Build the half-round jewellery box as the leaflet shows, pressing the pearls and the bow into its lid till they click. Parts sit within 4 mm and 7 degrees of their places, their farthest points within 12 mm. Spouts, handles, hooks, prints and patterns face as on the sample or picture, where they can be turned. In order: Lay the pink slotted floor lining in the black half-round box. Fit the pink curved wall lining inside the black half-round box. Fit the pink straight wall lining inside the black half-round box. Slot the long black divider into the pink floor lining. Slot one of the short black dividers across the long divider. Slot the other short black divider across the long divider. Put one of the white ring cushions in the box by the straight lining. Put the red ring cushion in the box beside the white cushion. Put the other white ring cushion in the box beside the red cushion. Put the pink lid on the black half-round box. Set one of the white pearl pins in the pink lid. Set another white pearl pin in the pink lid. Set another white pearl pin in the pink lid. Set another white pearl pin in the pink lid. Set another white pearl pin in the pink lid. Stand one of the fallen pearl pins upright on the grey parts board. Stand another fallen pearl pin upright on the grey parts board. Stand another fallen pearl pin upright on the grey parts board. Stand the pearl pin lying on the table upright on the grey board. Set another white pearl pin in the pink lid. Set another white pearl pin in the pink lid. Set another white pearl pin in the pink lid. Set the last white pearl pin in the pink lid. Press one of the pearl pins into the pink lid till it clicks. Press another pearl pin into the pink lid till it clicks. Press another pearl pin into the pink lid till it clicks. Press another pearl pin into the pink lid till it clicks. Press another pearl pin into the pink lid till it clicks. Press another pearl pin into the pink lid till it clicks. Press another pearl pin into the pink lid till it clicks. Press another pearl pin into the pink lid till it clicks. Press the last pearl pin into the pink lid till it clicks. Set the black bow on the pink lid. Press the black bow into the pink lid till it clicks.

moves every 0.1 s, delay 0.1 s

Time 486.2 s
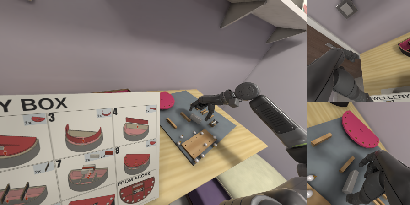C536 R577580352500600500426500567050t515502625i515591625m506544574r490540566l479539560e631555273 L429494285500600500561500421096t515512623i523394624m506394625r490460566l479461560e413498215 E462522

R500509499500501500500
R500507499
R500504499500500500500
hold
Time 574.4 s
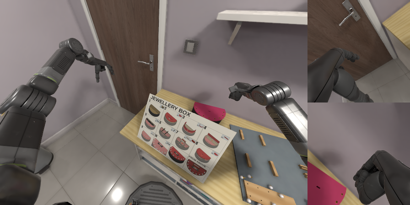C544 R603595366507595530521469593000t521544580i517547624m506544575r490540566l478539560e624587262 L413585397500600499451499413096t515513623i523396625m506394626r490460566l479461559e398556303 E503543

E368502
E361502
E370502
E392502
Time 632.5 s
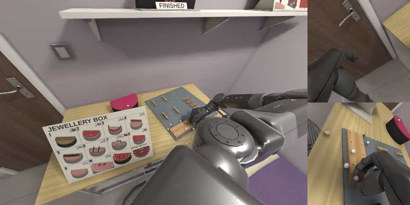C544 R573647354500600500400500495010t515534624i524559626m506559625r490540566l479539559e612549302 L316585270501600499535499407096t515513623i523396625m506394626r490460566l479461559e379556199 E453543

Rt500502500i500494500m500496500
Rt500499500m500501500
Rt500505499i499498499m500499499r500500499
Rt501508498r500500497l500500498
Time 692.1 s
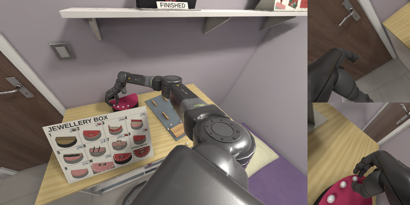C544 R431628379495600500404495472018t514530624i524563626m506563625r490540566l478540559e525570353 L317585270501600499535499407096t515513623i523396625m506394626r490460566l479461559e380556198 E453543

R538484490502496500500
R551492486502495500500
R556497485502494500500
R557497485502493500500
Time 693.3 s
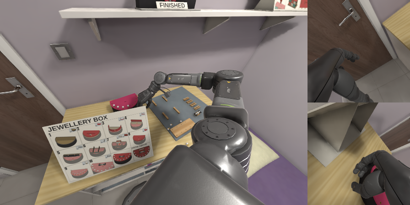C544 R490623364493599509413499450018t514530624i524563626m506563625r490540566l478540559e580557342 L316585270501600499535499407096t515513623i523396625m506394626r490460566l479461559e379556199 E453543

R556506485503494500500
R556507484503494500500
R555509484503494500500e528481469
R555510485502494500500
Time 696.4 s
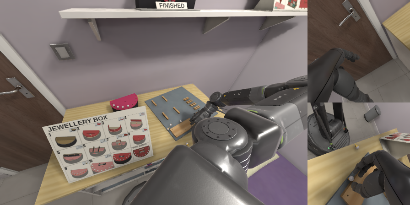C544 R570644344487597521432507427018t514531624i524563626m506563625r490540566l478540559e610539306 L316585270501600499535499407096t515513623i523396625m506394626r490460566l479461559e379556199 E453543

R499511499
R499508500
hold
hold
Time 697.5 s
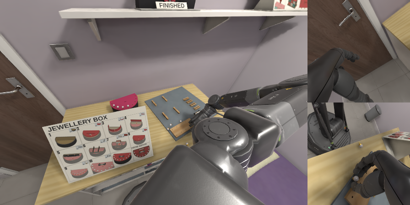C544 R570648344487597521432507427018t514531624i524563626m506563625r490540566l478540559e609542308 L316585270501600499535499407096t515513623i523396625m506394626r490460566l479461559e379556199 E453543

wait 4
Rt501503500i500495500m500496500
Rt501505500i500494500m500495500
Ri500493500m500495500
Rt500504500i500493499m500495499
Rt500499500i500493499m500494500
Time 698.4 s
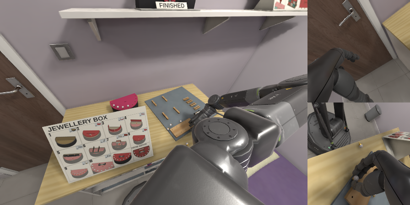C544 R570648344487597521432507427009t515534624i524558626m506559626r490540566l478540559e609542308 L316585270501600499535499407096t515513623i523396625m506394626r490460566l479461559e379556199 E453543

Rt500501500i499498500m500499500
Rt501507498i499498499m500499499r500500499l501500499
Rt501509498r500500497l501500497
Rt501509498i499496499m500497499
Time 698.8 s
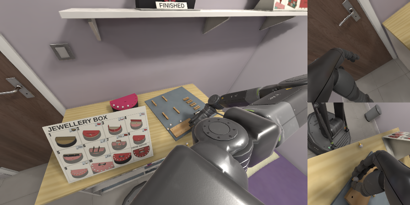C544 R569648344487597521432507427008t515533625i524555626m506556626r490540566l479540559e609542308 L316585270501600499535499407096t515513623i523396625m506394626r490460566l479461559e379556199 E453543

Rr500500497
Rt501506498r500500497l500500498
Ri499495498m500496498l500500498
hold
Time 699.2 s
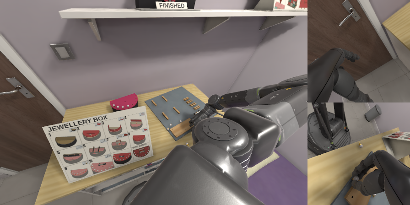C544 R570648344487597521432507427006t515535625i524555626m506557626r490540562l479540556e609542308 L316585270501600499535499407096t515513623i523396625m506394626r490460566l479461559e379556199 E453543

Ri499496498r500501498l500501498
hold
hold
hold
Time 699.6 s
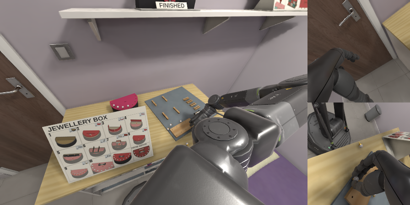C544 R570648344487597521432507427006t515534624i524555626m507556625r490541560l479541554e609542308 L316585270501600499535499407096t515513623i523396625m506394626r490460566l479461559e379556199 E453543

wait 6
R500495500
R499490500
R494483501500501500500e503495492
R486480503499502500500e502496494
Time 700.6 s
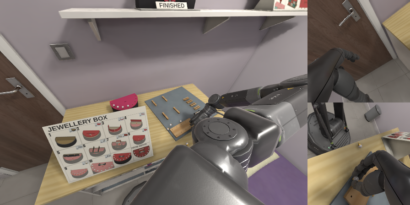C544 R569646344487597521432507427006t515534624i524555626m507556625r490541559l479541554e609541307 L316585270501600499535499407096t515513623i523396625m506394626r490460566l479461559e379556199 E453543

R471480508499505500500
R459483511499507500500
R450484514499508501500
R448484515499508501500
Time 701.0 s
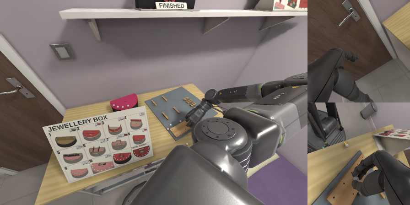C544 R559639347489597520428506431006t515534624i524555626m507556625r490541559l479541554e608539308 L316585270500600499536499407096t515513623i523396625m506394626r490460566l479461559e378556199 E453543

R447484515499508501500i500497499r499501499
R449484514499508501500e490508520
R448484514499508501500e489510521
R448484515500508501500e486511523
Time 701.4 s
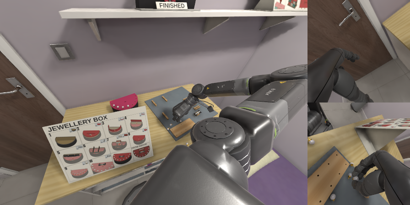C544 R538633353490598519420504439006t515534624i524555626m507556625r490542559l478541553e604540316 L316585270501600499536499407096t515513623i523396625m506394626r490460566l479461559e379556199 E453543

R448485514499508501500e484512525
R448486514499508501500e483515525
R447487515499509501500
R448489514499509501500
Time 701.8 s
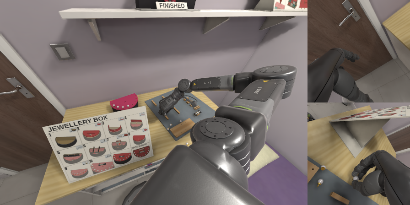C544 R517627359491598519414502449006t515534624i525555626m507556625r490542559l478541553e598546326 L316585270500600499535499407096t515513623i523396625m506394626r490460566l479461559e379556199 E453543

R447490514499509501500
R447491515499508501500
R447492515500508501500
R447493515500509501500
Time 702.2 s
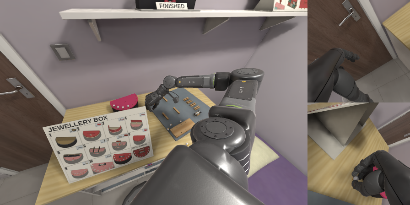C544 R493623366493598518408501461006t515534624i525555626m507556625r490542559l478541553e583556340 L316586270501600499535499407096t515513623i523396625m506394626r490460566l479461559e379556199 E453543

R448495514499509500500
R447496514499509501500
R447498514499508501500
R448498514500508501500
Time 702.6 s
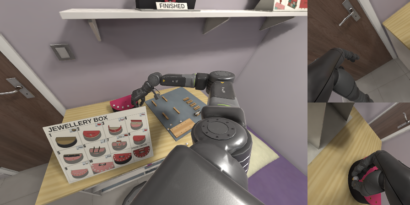C544 R474622371494598517404500471006t515534624i525555626m507556625r490542559l478541553e570562347 L316586270501600499536499407096t515513623i523396625m506394626r490460566l479461559e379556199 E453543

R447499514500508501500
R447500515500509501500
R447501515500509501500
R447501515500509501500t502507498e446504506
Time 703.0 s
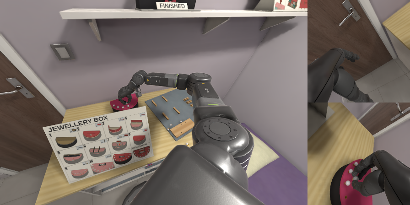C544 R452622377496599517402499482006t515534624i525555626m507556625r490542559l478541553e551567353 L316586270501600499536499407096t515513623i523396625m506394626r490460566l479461559e379556198 E453543

R449501514500508501500
R451501514500508501500
R462507511500506501500
R476514507500504501500
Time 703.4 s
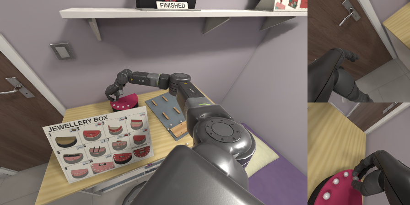C544 R431623383497599516400498494006t516535624i525555626m507556625r490542559l478541553e529569354 L317585270501600499536499407096t515513623i523396625m506394626r490460566l479461559e379556198 E453543

R490515504
R498512501
R501507500
hold
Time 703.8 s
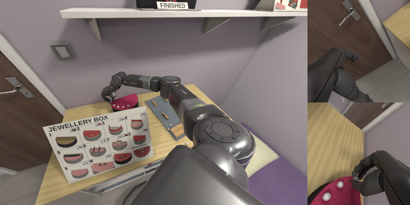C544 R424628385497599516400497498006t516535624i525555626m507556625r490542559l478541553e521572352 L317585270501600499536499407096t515513623i523396625m506394626r490460566l479461559e380556198 E453543

R501500500
hold
hold
hold
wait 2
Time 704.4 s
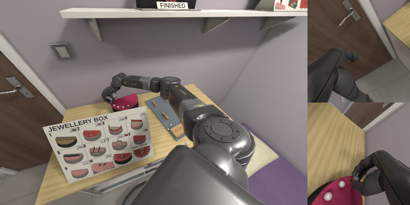C544 R424629385497599516400497497006t516535624i525555626m507556625r490542559l478541553e521572352 L317585270501600499535499407096t515513623i523396625m506394626r490460566l479461559e379556198 E453543

R502499499
R503499499
hold
hold
hold
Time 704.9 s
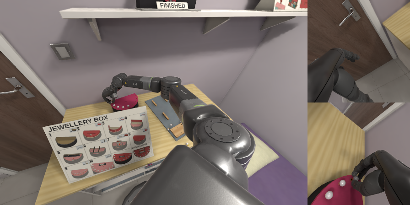C544 R424629385497599516400497497006t516535624i525555626m507556625r490542559l478541553e522572352 L317585270501600499535499407096t515513623i523396625m506394626r490460566l479461559e379556198 E453543

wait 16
R501501500501500498500t501512497i498495499m499495498
R501504500501500497500t501517494i498493497m499492496l500500499
R501505499t501517494i498492497r500501498
R502506499l500501498
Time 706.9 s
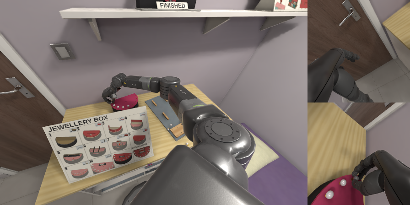C544 R424631385499599517400500497004t516536624i524555626m506556625r490542558l478541553e521572352 L317585270501600499535499407096t515513623i523396625m506394626r490460566l479461559e379556198 E453543

R503507499r500501498
R504507499i497492497
R504507499
hold
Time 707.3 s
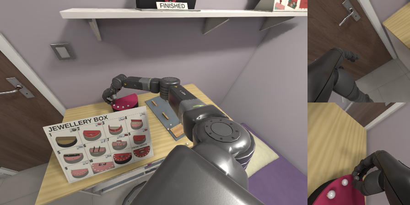C544 R424632385498599517400499497004t515537624i524555626m506556625r490543556l478542551e521573352 L316585270501600499535499407096t515513623i523396625m506394626r490460566l479461559e379556199 E453543

R502504500
R501501500
R501499501
R501498501
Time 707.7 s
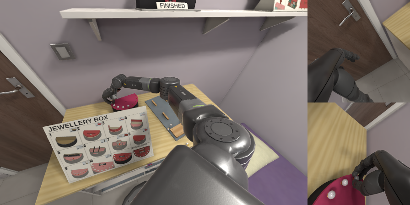C544 R424632385499599517400499497004t515536624i524555626m506556625r490543556l478542551e520573352 L316586270501600499535499407096t515513623i523396625m506394626r490460566l479461559e379556199 E453543

hold
R501498500
hold
hold
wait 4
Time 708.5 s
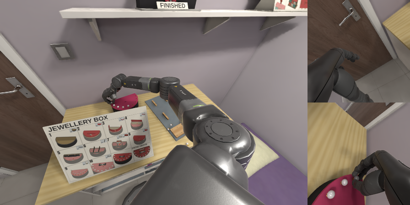C544 R424631385499599517400500497004t515536624i524555626m506556625r490543556l478542551e520572351 L317585270501600499535499407096t515513623i523396625m506394626r490460566l479461559e380556198 E453543

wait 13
Rt501512496i499493498m500494497
Rt500505499i500497499m500498499
R501499499t500499500i500501500m500501500
Rt500499500m500501500
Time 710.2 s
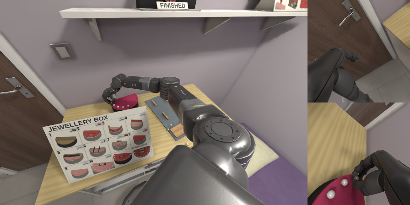C544 R424631385499599517400500497005t515536624i525555626m506556625r490543556l478542551e521572351 L317585270501600499535499407096t515513623i523396625m506394626r490460566l479461559e379556198 E453543

Rt500498500i499502500m500502500
Rt500498500i499502500m500502500
Rt500496500i499505500m500504500
Rt500497500m500504500
